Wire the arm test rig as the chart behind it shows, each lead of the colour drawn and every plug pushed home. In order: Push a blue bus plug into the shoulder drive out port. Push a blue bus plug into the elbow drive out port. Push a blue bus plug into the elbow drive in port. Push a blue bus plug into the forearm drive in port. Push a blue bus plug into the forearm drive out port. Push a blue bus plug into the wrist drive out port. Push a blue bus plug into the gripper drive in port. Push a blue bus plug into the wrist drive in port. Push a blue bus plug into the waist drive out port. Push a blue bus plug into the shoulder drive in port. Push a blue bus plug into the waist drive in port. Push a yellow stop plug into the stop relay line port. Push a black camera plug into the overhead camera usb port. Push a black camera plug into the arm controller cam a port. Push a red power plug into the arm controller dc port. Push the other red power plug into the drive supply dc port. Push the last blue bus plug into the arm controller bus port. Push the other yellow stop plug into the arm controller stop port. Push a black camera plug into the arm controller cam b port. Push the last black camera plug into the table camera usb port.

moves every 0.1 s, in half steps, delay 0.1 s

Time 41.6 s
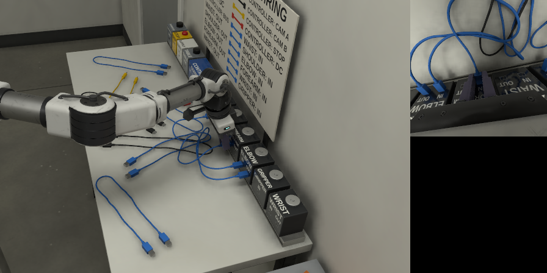C540 R526714501521598508467500595030e450642433

hold
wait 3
R492480497
R480462497
R454456502500504500500e487462468
R427466516500506500500
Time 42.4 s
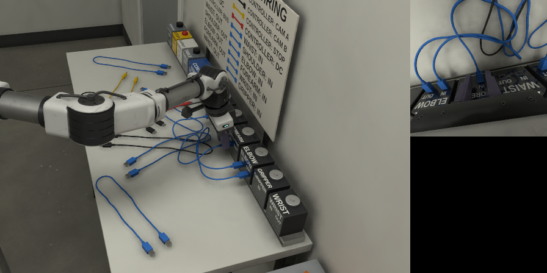C540 R523709500521597507468500595030e449638430

R416482544499510502500
R419492574499512502500
R423500594501516503500e514486549
R425502595501516503500e515486556
R426500593501516503500e514488561
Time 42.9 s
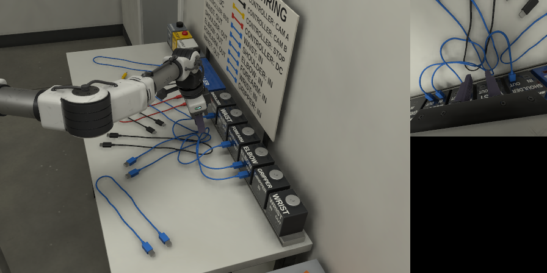C540 R504706515521598505478500598030e450633435

R426500593499516502500e512492564
R428500594500516500500e512496571
R427500596500516500500e509496576
R426498593501516503500e507498580
R426500593501516503500e503500582
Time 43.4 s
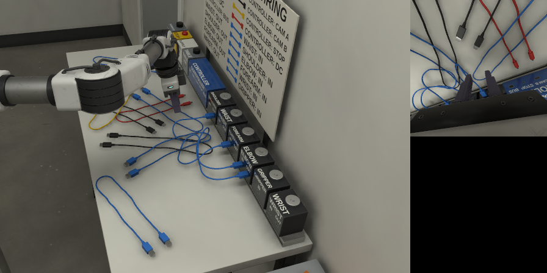C540 R485706539521598502492500600030e452632453

R426500593502516501500e500504587
R425500595500516500500e495504591
R426498593500516500500e490504595
R428500594500516500500e485506597
R426500593502514501500e479504598
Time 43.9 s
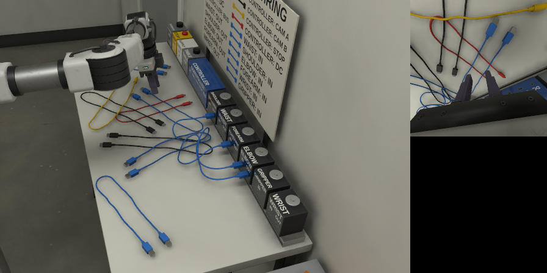C540 R469706560520598499505500600030e452632471

R426500593502514501500
R430498591500514500500
R433500586500516500500
R446498568500512500500
R462500547500508500500e475500548
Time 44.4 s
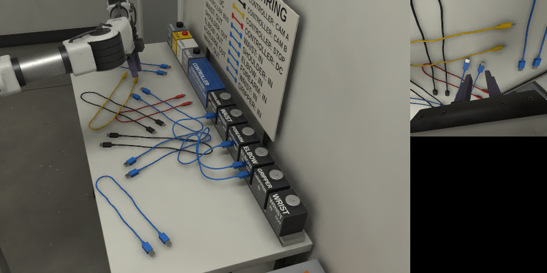C540 R449706584519598496519500598030e443635498

R483500524
R494500510
hold
hold
B501500501
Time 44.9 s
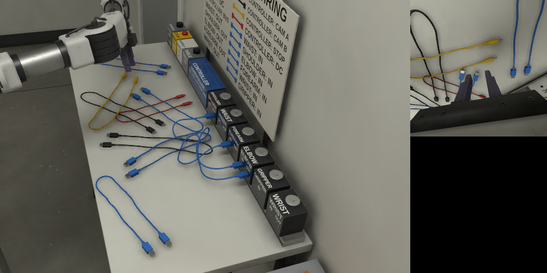C540 R446706589519598495521500598030e442635502

B508504509
B521511523
B535520539
B546527551
B550530557
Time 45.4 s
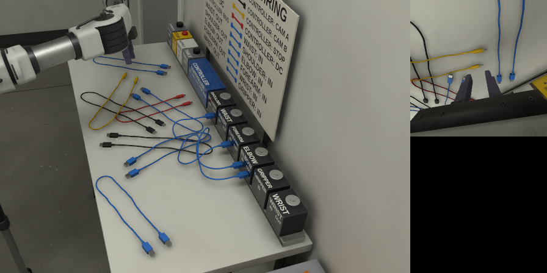C540 R444706609520598498512500599030e448635522

B549528555
B541523547
B529516533
B514508516
hold
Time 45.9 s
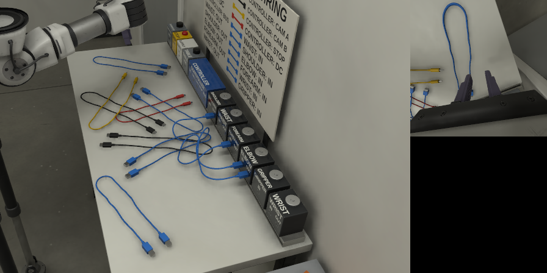C540 R437706640520598500498501600030e453635554

hold
hold
hold
hold
hold
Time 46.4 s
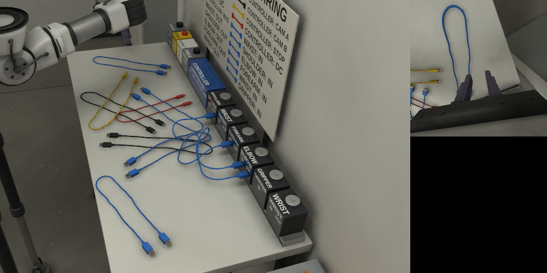C540 R437706639520598500498500600030e453635554

R517500492500504500500
R536500484500508500500
R562500472500512500500
R576500465500516500500
R592500458500520500500e536494449
R596502456500520500500e533494454
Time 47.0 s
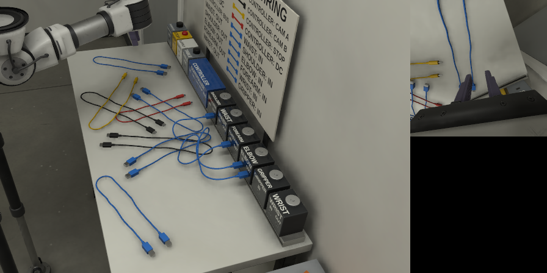C540 R450706633520598498507500600030e460635546

R595508457500520500500e529496457
R581518463500518500500e524508465
R555528475
R529532487500506500500
R509522496
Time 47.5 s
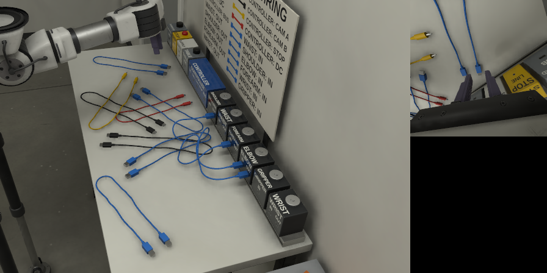C540 R469710625519598496521500598030e465637538

R503510499
hold
hold
hold
R500512500
R503526499
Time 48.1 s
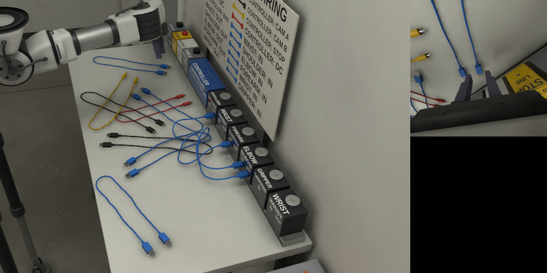C540 R469712625519598496522500598030e465638538

R506540499501502498500
R508546498
R506542499
R506530499e499512502
R503514499e499502506
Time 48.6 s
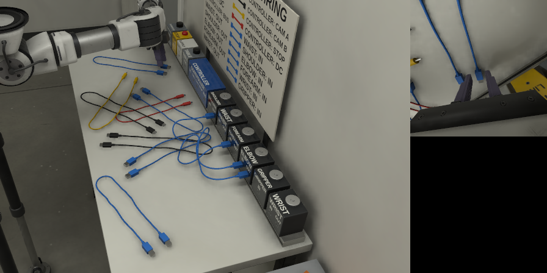C540 R471722624520598496523500597030e465643538

R503506499
hold
hold
hold
R500498500500500500470
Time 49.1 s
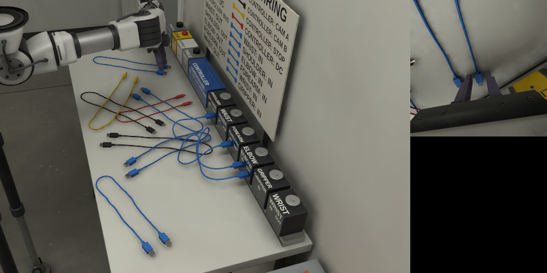C540 R471723624520598496523500597030e465643539

hold
hold
hold
hold
hold
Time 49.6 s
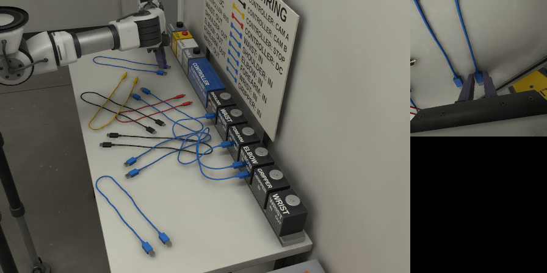C540 R471723624520598496523500597015e465643539

hold
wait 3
R496482500
R495460497
R499432483
R507420462e519452458
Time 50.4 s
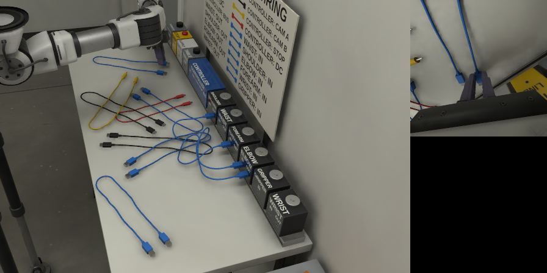C540 R471716623520598496523499597015e466640537

R517426435500496500500e529446431
R522442415499492502500e532452414
R526458401497490501500e532460400
R528468395497488501500e528470395
R529474393500488500500e522472389
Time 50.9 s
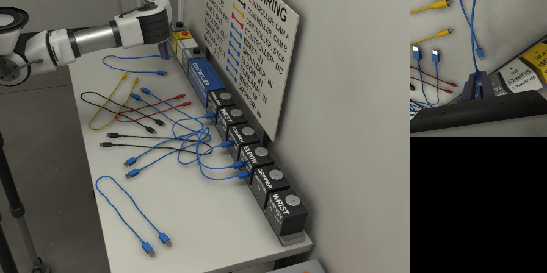C540 R476702603520598497516499599015e473628515

R529474393499488502500e516476387
R527476392499488502500e507476389
R527476392497486501500e501478385
R530480391498486499500e493480390
R531482392498488499500e487484388
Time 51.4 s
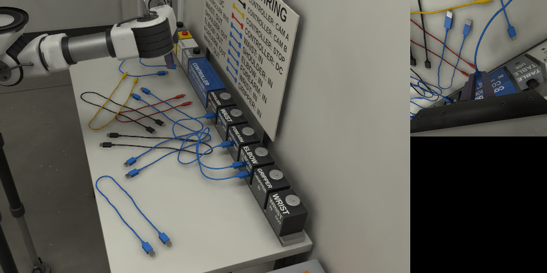C540 R483695576520598500505499600015e474623487

R533488393500488500500e480488389
R533492393500486500500e474492390
R536496393500486500500e469500391
R535500394500488500500e463500400
R537506394498488499500
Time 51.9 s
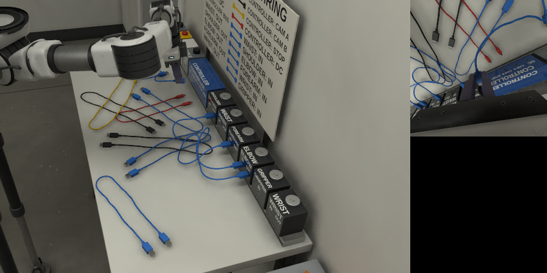C540 R491694549521598503493499600015e467621459

R539510395498488499500
R541514396498486499500e453512412
R543520397500488500500e452514421
R543524400500488500500e451514427
R543526400498488499500
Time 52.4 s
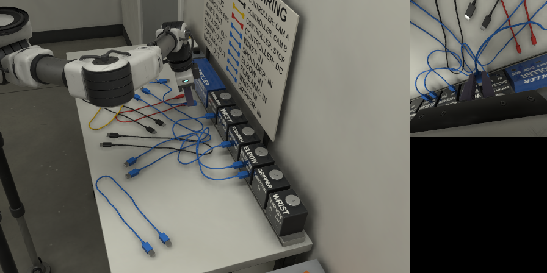C540 R501698523521598505483499598015e456624438

R543526400498486499500
R543528400498488499500e455526447
R545528401500488500500e455522451
R545530405501488498500e460524459
R548536419499490497500e473524472
